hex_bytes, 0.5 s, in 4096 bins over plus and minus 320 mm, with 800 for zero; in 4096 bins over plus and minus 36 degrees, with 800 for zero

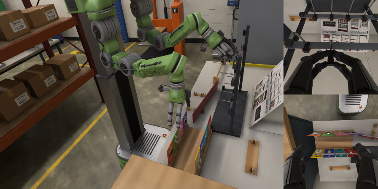R 69 608 692, 0 100 0, 46 0 89, 126, tips 18 -74 147, 18 74 147, -18 74 147, -18 -74 147. L 375 479 926, 65 67 -35, 47 0 88, 0, tips 19 7 144, 18 -6 143, -18 -15 146, -18 14 146. Base. Camera 863, -10 56 82, 99 17 0

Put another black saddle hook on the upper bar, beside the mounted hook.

8008008008008008000008008008008008008008008008008008008008407FE832800800800FFF8007FF8038008097FB8008077FE8007F77FE800800800
